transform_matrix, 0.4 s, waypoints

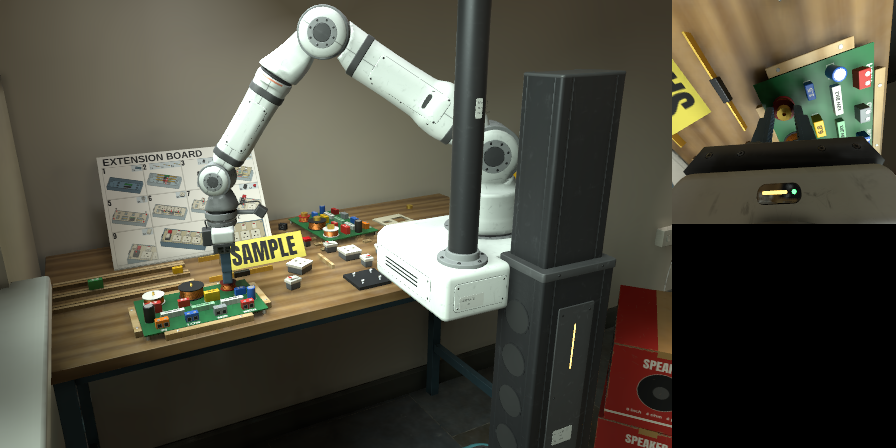R 315 500 47, 0 -1 -100, -98 19 0, 28. Base. Camera -860 716 544, 88 -36 -31, -39 -92 -2
matrix: -0.193 -0.981 -0.005 0.315 -0.981 0.193 -0.009 0.500 0.009 0.003 -1.000 0.047; gripper: 0.028
base: 0.000 0.000 0.000

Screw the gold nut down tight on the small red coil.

matrix: 0.572 -0.820 0.003 0.315 -0.820 -0.572 -0.009 0.500 0.009 0.003 -1.000 0.048
